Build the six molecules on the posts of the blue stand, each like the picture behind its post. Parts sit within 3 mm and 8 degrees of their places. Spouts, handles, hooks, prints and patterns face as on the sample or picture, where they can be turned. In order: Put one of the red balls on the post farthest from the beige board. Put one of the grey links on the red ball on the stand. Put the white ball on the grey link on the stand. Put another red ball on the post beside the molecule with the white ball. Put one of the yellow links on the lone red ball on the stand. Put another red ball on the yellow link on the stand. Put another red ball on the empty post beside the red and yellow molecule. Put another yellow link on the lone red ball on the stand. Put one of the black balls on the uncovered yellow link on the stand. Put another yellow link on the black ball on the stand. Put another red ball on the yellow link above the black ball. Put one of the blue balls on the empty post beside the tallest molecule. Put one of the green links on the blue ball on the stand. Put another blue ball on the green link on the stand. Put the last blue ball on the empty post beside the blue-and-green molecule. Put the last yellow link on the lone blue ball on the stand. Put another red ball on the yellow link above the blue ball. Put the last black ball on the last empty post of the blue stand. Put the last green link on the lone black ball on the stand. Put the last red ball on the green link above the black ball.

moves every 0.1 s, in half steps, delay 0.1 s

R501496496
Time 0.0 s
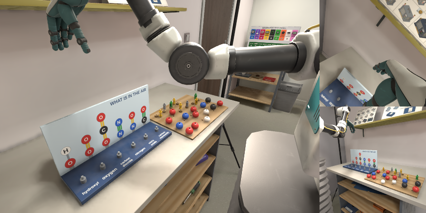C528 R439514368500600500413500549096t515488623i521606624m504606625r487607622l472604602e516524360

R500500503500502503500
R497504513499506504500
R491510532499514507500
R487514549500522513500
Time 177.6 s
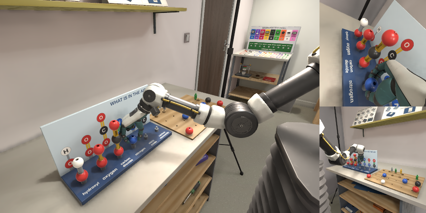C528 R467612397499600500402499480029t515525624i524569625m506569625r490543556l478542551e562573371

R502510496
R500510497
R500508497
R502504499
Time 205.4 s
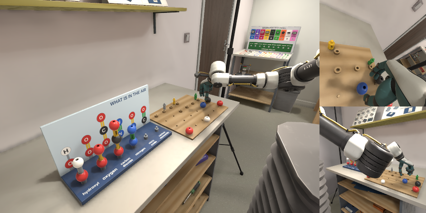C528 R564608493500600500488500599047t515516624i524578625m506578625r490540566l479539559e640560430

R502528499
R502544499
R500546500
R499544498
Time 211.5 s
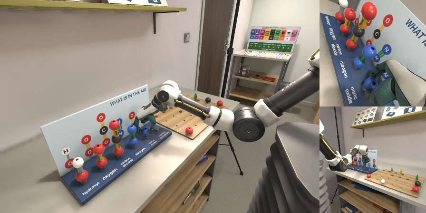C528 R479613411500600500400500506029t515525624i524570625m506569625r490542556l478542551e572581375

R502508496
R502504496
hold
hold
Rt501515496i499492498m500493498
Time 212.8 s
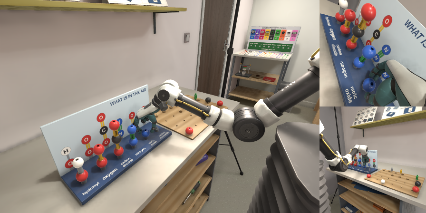C528 R480611412500600500400500506040t514520624i524575625m506574625r490542556l478542551e572581376

R540466545500510500500t501499500r500498507l500499504
R555472569500516500500r500500504l500499502
R562480581500522500500r500499503l501497504
R564484593500528500500r500500502l501498503
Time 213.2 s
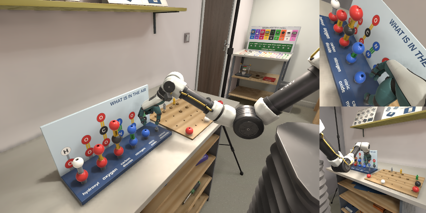C528 R486605420500600500401500512040t515519624i524574625m506574625r490541562l478540555e576583382

R564490595500532500500i500501500r500500502l501499503
R558492595500534500500r500500502
R554496593502536499500r500500502
R549498594502538499500l500501501
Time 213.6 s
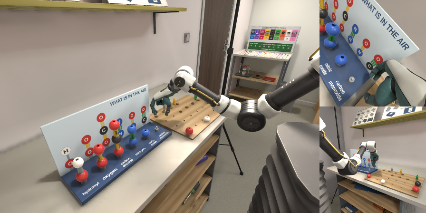C528 R498603439500600500405500532041t515519624i524575625m506574625r490541564l479538558e586584395

R548500593502540499500
R544500591500538500500
R540500589500538500500
R537500592500538500500r500499501
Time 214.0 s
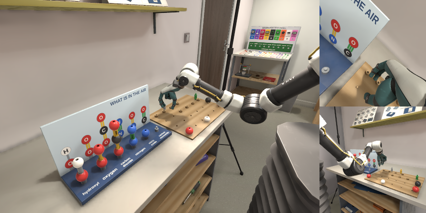C528 R507604457500600500416500555041t515519624i524575625m506574625r490541565l478539559e592581404

R534502594503538500500
R535502601503538500500
R532502604503536500500
R527502602500530500500
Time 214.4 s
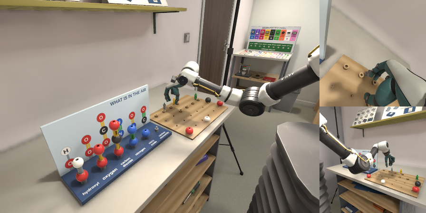C528 R514605476500600500433500574041t515519624i524575625m506574625r490540566l478539559e593576412

R522504596500524500500
R515504584500516500500
R509504568503508500500
R503504544
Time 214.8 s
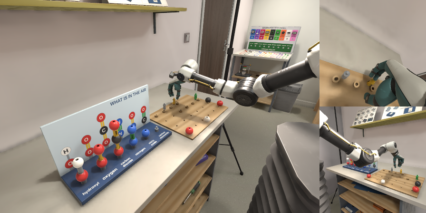C528 R519606495500600499447501585041t515519624i524575625m506574625r490540566l478539559e588568418

R502504527503500500500
hold
hold
hold
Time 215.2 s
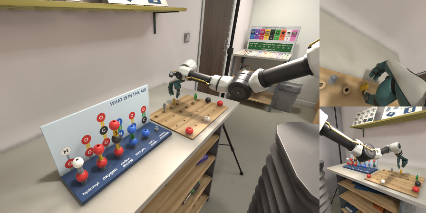C528 R519608503500600500448500585041t515519624i524575625m506574625r490540566l478539559e584562420

R502496496
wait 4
R502506496
R500518497
R500532497
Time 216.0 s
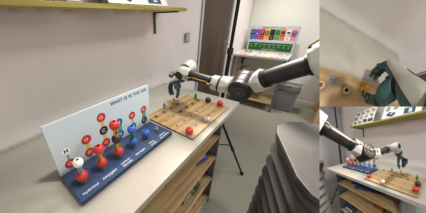C528 R519608503500600500448500585041t515519624i524575625m506574625r490540566l478539559e584563420

R500534497
R502534496
R502526496
R502516496
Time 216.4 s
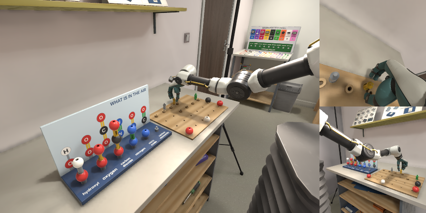C528 R519615503500600500448500585041t515519624i524575625m506574625r490540566l478539559e582562419

R502508496
R503502497
hold
hold
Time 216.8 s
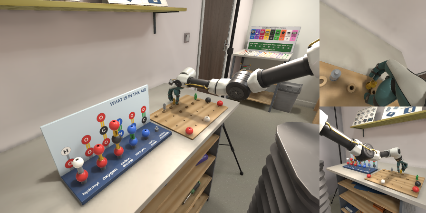C528 R519619503500600500448500585041t515519624i524575625m506574625r490540566l478539559e581562418

hold
Rt500511500i500488500m500488500
hold
Rt500511500i500487500m500488500
Rt500509500i500494500
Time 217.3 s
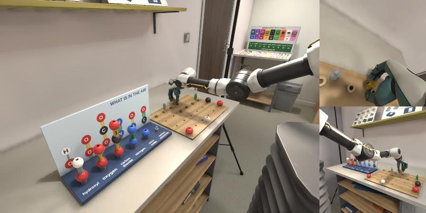C528 R519619503500600500448500585025t515526624i524567626m506566626r490540566l478539559e581562418

Rt500502500i500494500m500495500
Rt500499500
Rt500505498i499495498m500496498r500500499
R502496496t501515495i499494497m500494496r500500497l501500497
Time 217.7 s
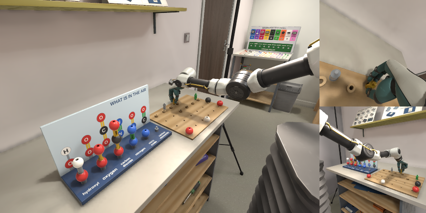C528 R519619503500600500448500585015t515530624i524560626m506560626r490540566l478539559e581562418

Rt502522492i498492496m500492495
Rt502520493m500492496r500500497
R502488496i498491497r500500497l501500498
R502476496m499491497l501500498
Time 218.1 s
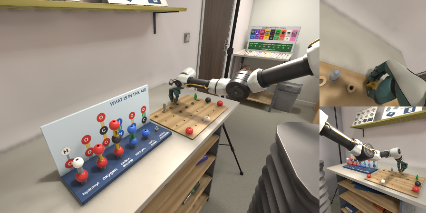C528 R519619503500600500448500585011t515533623i524559625m506559624r490540563l479539557e581562418

R500466490r500500497l500500498
R498462478i498490497m499491496r500500497l500500498
R491464455500496500500
R485470429499490498500r500501497l500501498
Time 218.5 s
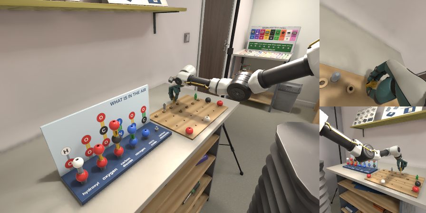C528 R518614501500600500448500585011t515533623i524559625m506559625r490540560l479539554e583564418

R478474404497482500500
R472478388498474501500
R469480381500466500500r500501499l500501499
R467482382500462500500
